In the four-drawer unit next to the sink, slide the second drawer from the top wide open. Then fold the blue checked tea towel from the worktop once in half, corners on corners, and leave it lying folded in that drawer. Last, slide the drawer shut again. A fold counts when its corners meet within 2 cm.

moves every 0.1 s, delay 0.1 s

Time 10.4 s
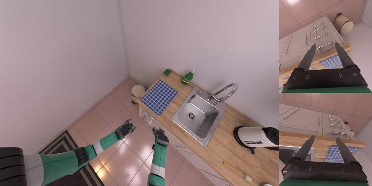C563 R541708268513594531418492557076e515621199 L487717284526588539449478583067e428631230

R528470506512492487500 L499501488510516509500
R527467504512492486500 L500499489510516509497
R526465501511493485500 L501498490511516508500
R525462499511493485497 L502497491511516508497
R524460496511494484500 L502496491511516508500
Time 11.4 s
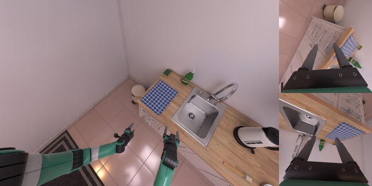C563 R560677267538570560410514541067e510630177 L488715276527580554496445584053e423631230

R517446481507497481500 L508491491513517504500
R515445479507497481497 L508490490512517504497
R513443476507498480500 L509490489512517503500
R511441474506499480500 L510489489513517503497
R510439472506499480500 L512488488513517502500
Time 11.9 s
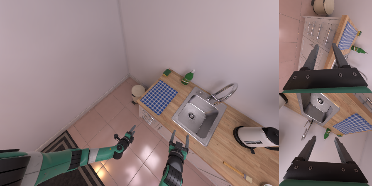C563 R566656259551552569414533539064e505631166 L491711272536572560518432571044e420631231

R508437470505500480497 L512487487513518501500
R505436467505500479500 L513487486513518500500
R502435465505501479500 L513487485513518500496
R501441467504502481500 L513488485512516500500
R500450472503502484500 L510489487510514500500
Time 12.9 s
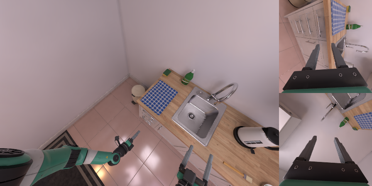C563 R568619240566522571433560543061e494630151 L498704264557556560538417541040e417630234

hold
L500500500
B501500500
B509503500
B522507501
B537512502
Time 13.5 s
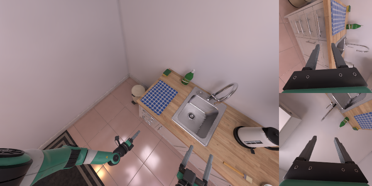C563 R568619240566522571433560543061e494630151 L498704264556557560539418541040e417630234

B549516502
B558518502
B561519502
B559518502
B552517502
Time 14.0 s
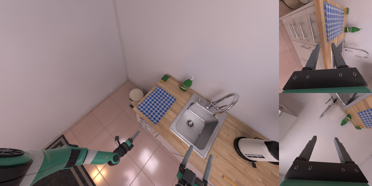C563 R568619240566522571433560544061e494630151 L498704264557556560539417541040e417630234

B541513502
B527509501
B512504500
hold
hold
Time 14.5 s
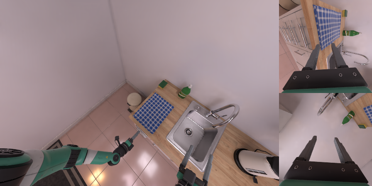C563 R568619240566522571433560544061e494630151 L498704264556556560539417541040e417630234

hold
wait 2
R500501500 L500501500
R500503500e500504500 L500503500e500503500
R500508500e500508500 L500508500e500508500
R500513500e500514500 L500513500e500513500
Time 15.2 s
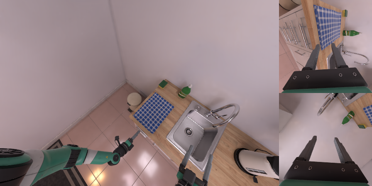C563 R568619240566522571433560544061e494630151 L498704264556557560539417541040e417630234

R500518500e500519500 L500518500e499518500
R500523500e500523500 L500522500e500523500
R500527500e500526499 L500527500e501526500
R500532500e499527498 L500532500e503528499
R500533500e499528498 L500534500e504529499
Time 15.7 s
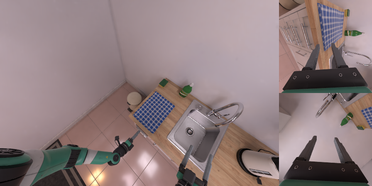C563 R568619240566522571433560544061e494630151 L498704264556557560539417541040e417630234

R500533500e499528498 L500533500e503529499
R500530500e499528499 L500530500e501529500
R500529500e500528500 L500528500e500528500
R500528500e500528500 L500528500e500528500
R500528500e500528500 L500529500e500528500
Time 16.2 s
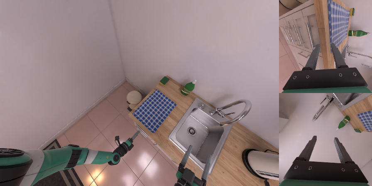C563 R568621240566522571433560544061e493630150 L498706264556556560539417541040e418630234

R500527500e500528500 L500528500e500528500
R500527500e500528500 L500527500e499528500
R500528500e500528500 L500527500e500528500
R500528500e500528500 L500527500e500528500
R500527500e500528500 L500527500e500528500
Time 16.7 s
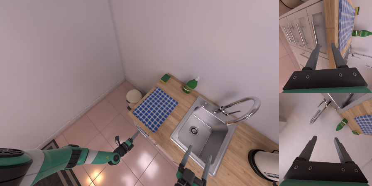C563 R568621240566522571433560544061e493630150 L498706264556556560539417541040e418630234

R500528500e500528500 L500528500e501528500
R500528500e500528500 L500528500e500528500
R500528500e500528500 L500528500e500528500
R500527500e500528500 L500527500e500528500
R500526500e500528500 L500527500e499528500
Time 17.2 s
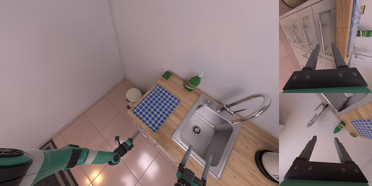C563 R568621240566522571433560544061e493630150 L498706264556556560539417541040e418630234

R500528500e500528500 L500528500e500528500
R500527500e500528500 L500528500e500528500
R500529500e500528500 L500528500e501528500
R500529500e500528500 L500529500e501528500
R500529500e500528500 L500529500e501528500
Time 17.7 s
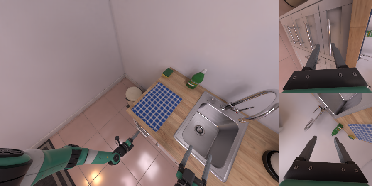C563 R568621240566522571433560544061e493630150 L498706264556556560539417541040e418630234

R500527500e500528500 L500527499e499528500
R500527500e500528500 L500527499e500528500
R500527500e500528500 L500527500e499528500
R500528500e500528500 L500528500e500528500
R500528500e500528500 L500528500e500528500
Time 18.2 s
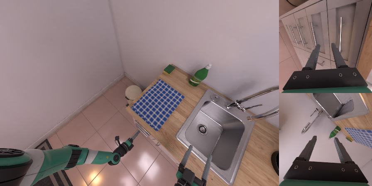C563 R568621240566522571433560544061e493630150 L498706264556556560539417541040e418630234

R500528500e500528500 L500528500e500528500
R500528500e500528500 L500528500e500528500
R500527500e500528500 L500527500e499528500
R500525500e501528501 L500525500e498528500
R500521500e502528503 L500521500e495527501
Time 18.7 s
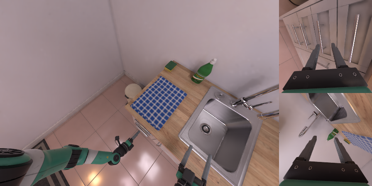C563 R568621240566522571433560544061e493630150 L498706264556556560539417541040e418630234

R500516500e502523502 L500516500e496522501
R500511500e501515502 L500511500e497514500
hold
hold
hold
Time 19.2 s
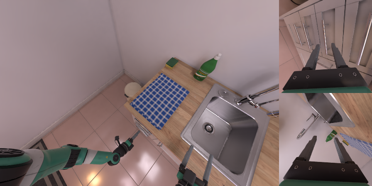C563 R568619240566522571433560543061e494630151 L498704264556557560539417541040e417630234

hold
L505506506
L510511512500500500496
L518519520
L523523524500500500494
L522523524
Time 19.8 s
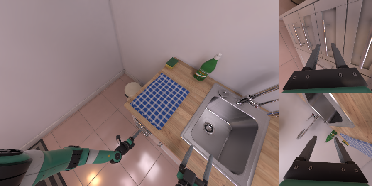C563 R568619240567522571433560544061e494630151 L501707267557556560539417541038e421631232

L519520521
L514516516
L510512512
L507508507
hold
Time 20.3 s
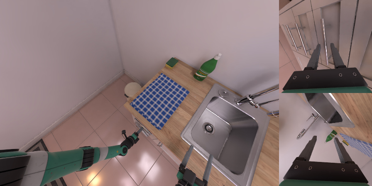C563 R568619240567522571433560544061e494630151 L508714275557556560539417541034e436631232

hold
L500501500500500500466
L499500500
hold
hold
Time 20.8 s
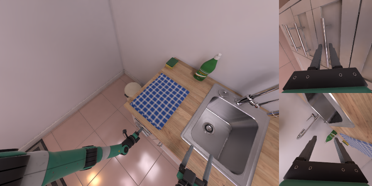C563 R568619240566522571433560544061e494630151 L509715276557556560539417541016e439631233

hold
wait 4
B499500500
B495500500
B487500500
B478500500
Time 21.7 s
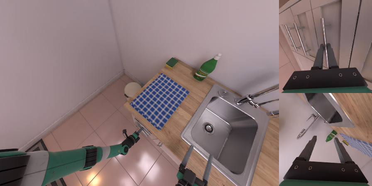C563 R569619240566522571433560544061e494630151 L509715276557556560539417541012e439631233

B468500500
B458500500
B450500500
B443500500
B437500500
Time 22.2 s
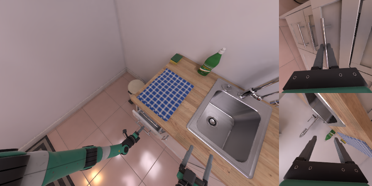C563 R569619240566522571433560543061e496630153 L509715276557556560539417541012e441631235

B432500500
B429500499
B426500499
B424500500
B424500500
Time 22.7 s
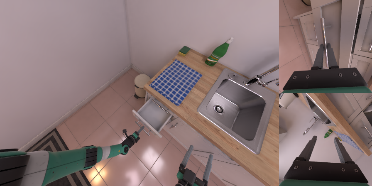C563 R569619240566522571433560544061e496630154 L509715276557556560539417541012e442631235

B426501500
B429501499
B433500500
B437500500
B443500500
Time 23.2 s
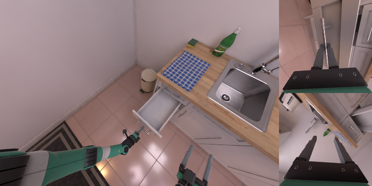C563 R568619240566522571433560543061e496630153 L509715276557556560539417541012e441631235

B451500500
B459500500
B468500500
B477500500
B487500500
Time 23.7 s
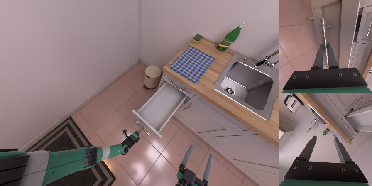C563 R568619240566522571433560543061e495630152 L509715276557556560538417541012e440631234

hold
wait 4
L500500501500500500500
hold
hold
hold
